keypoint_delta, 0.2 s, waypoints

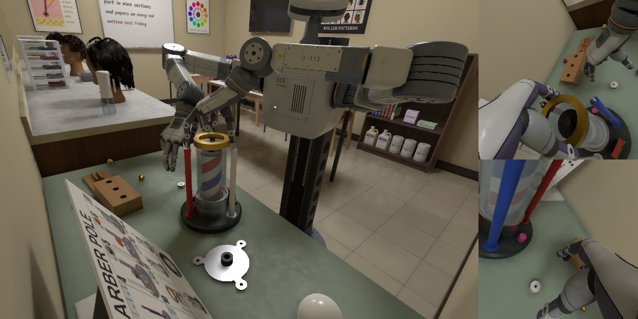R -178 366 729, -1 100 0, -35 0 -93, 94, tips 15 -8 124, 23 101 126, 7 102 125, -10 40 66, -22 39 60. L -60 230 594, 0 100 0, 100 0 5, 89, tips 15 4 125, 23 -101 126, 6 -98 125, -11 -43 56, -22 -42 51. Base. Camera 470, 2 44 90, 100 -5 0

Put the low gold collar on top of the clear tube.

R500500500498500496502500504t499500500i500499500m500501500r500500500l500500500 L501504497483500505512498506t500484502i500504501m500509500r500500500l500500500
